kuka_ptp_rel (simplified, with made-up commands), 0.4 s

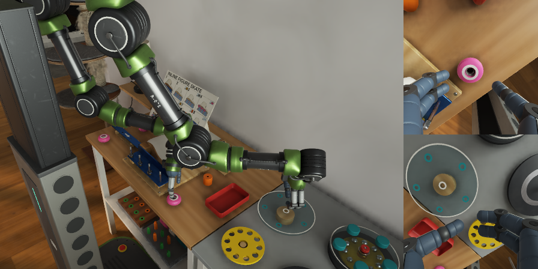R joints 55 23 72 40 -105 81, 426 -601 183, 0 0 -100, -64 -77 0, 18, tips 0 -18 130, 12 17 131, -12 17 130. L joints -59 10 74 40 -81 92, 255 -199 81, 0 1 -100, -78 -62 0, 67, tips 0 42 145, 12 -41 147, -12 -41 147. Torso joints 799. Base. Camera -333 -908 960, 60 57 -56, 71 -71 3

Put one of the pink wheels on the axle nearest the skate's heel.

R: GRIP(18.2)
L: PTP_REL {A1 0.01, A2 0.33, A3 -1.53, A4 0.08, A5 0.82, A6 -0.94}
L: GRIP(67.2)
